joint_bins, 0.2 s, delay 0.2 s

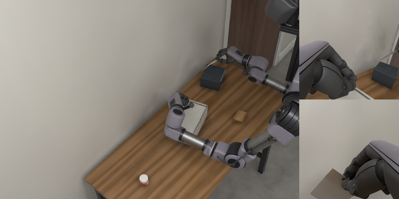R joints -12 2 116 -11 -14 23, 521 -279 207, 80 7 -60, 60 -16 79, 0, tips 15 40 123, 21 51 125, 5 50 125, -12 42 57, -28 39 51. L joints 25 7 75 -111 76 156, 550 54 207, -21 -70 -68, -84 48 -24, 0, tips 14 -40 123, 21 -50 125, 5 -49 124, -12 -42 61, -27 -39 55. Torso joints 522. Base. Camera -19 1218 1702, 37 -55 -75, -87 -48 -8

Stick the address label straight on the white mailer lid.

140 127 134 178 91 77 0 128 128 128 128 128 128 128 128 128 128 128 128 128 128 128 128 132 124 131 130 129 0 128 128 128 128 128 128 128 128 128 128 128 128 128 128 128 128 128 128 128
